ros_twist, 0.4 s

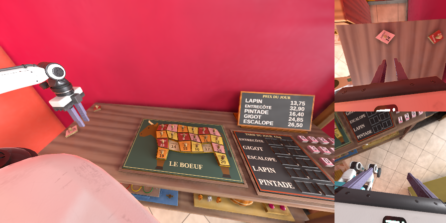R 335 -382 269, 0 0 -100, 0 -100 0, 128. L 231 647 70, 0 0 -100, 82 57 0, 29. Base. Head 36 38. Camera 140 51 468, 64 46 -62, 59 -81 0

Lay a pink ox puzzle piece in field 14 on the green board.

right_twist: {linear: {x: 0.000, y: 0.000, z: 0.000}, angular: {x: 0.00, y: 0.00, z: 0.00}}
right_gripper: {position: 0.128}
left_twist: {linear: {x: -0.109, y: 0.147, z: -0.037}, angular: {x: -0.01, y: 0.00, z: 0.22}}
left_gripper: {position: 0.029}
cmd_vel: {linear: {x: 0.000, y: 0.000}, angular: {z: 0.000}}
head: {pan: 0.00, tilt: 0.00}
